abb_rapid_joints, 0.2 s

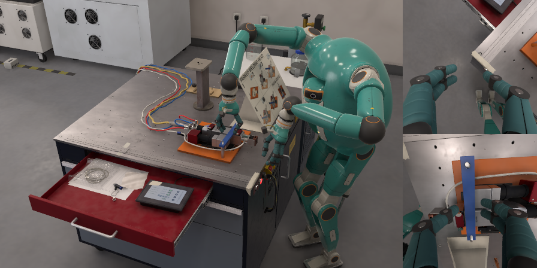R joints 116 31 -107 76 115 -66 101, 519 -16 916, 0 -1 -100, 76 -65 1, 39, tips 0 -29 145, 12 28 146, -12 28 147. L joints 64 80 -50 127 -111 80 -27, 456 273 944, 37 1 -93, 0 -100 -1, 47, tips 0 33 146, 12 -32 146, -12 -31 146. Torso joints 468. Base. Camera 1083 1636 2002, -22 -82 -54, -96 27 -3
T_ROB_R: MoveAbsJ [116.0,30.6,-107.4,76.1,115.2,-65.6,100.6], vmax, fine, tool0;
T_ROB_R: g_MoveTo 39.5;
T_ROB_R: Set_thumb [0.0,-29.0,145.2];
T_ROB_R: Set_index [11.5,27.6,146.2];
T_ROB_R: Set_middle [-11.5,27.6,146.7];
T_ROB_L: MoveAbsJ [64.4,79.9,-50.0,126.8,-111.2,79.5,-26.6], vmax, fine, tool0;
T_ROB_L: g_MoveTo 47.4;
T_ROB_L: Set_thumb [0.0,33.0,145.6];
T_ROB_L: Set_index [11.5,-31.5,146.5];
T_ROB_L: Set_middle [-11.5,-31.4,146.3];
Set_torso [467.7];
Set_base [0.0,0.0,0.0];

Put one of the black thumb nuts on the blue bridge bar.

T_ROB_R: MoveAbsJ [118.3,35.8,-107.1,80.1,117.0,-66.3,97.1], vmax, fine, tool0;
T_ROB_R: g_MoveTo 40.6;
T_ROB_R: Set_thumb [0.0,-29.2,145.1];
T_ROB_R: Set_index [11.5,27.7,146.3];
T_ROB_L: MoveAbsJ [64.6,79.9,-49.9,126.9,-111.1,79.7,-26.5], vmax, fine, tool0;
T_ROB_L: Set_thumb [0.0,32.9,145.2];
T_ROB_L: Set_index [11.5,-31.1,146.5];
T_ROB_L: Set_middle [-11.5,-31.3,146.3];
Set_base [0.0,0.1,0.0];
